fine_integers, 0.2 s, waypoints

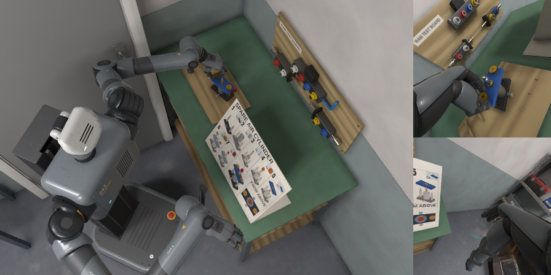R 505 2 295, 0 0 -100, 100 0 0, 96, tips 17 -13 122, 29 106 124, 6 107 125, -18 107 121. L 180 666 110, 0 1 -100, -91 -42 0, 20, tips 18 -28 123, 25 -64 125, 6 -66 125, -13 -41 58. Camera 621 -265 1745, -20 35 -91, 91 41 -4
50518,235,29541,22214,22214,-9,9600,1684,-1268,12194,2906,10595,12350,560,10698,12462,-1797,10677,12109,17997,66552,11042,-26391,16901,78,2021,1798,-2803,12345,2504,-6394,12502,560,-6553,12475,-1335,-4096,5808

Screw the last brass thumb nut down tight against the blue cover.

50497,229,29553,22215,22214,-5,9600,1682,-1267,12194,2905,10594,12350,560,10697,12462,-1797,10676,12109,18016,66548,11046,-28608,12820,95,2396,1798,-2603,12345,2504,-6694,12502,560,-6853,12475,-1322,-4112,5767
